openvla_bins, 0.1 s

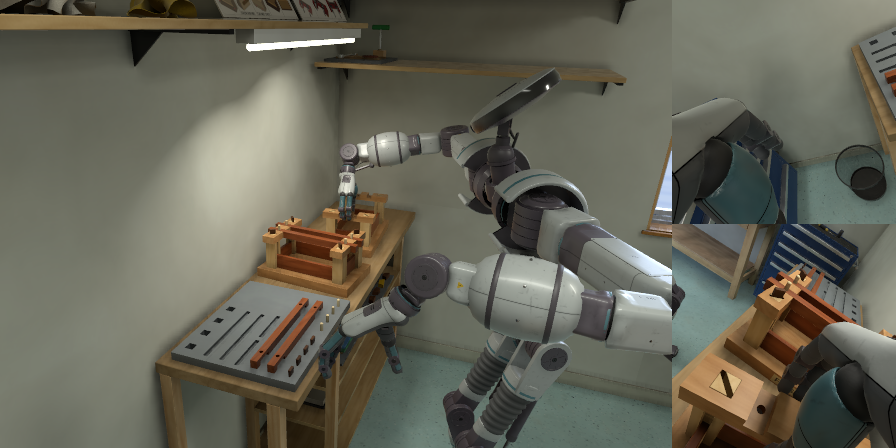R 58 -46 2149, 5 94 35, -28 35 -89, 58, tips 21 19 153, 30 97 155, 6 97 155. L 54 291 1044, -2 93 37, 100 1 2, 119, tips 22 14 152, 30 -130 154, 6 -130 154. Base. Camera 920, 2 -93 -37

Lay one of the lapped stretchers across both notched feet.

127 119 121 128 130 129 96 128 131 128 128 125 128 128 125 128 128 128 128 128 128 128 255 128 128 128 128 128 128 128 128 128 128 128 128
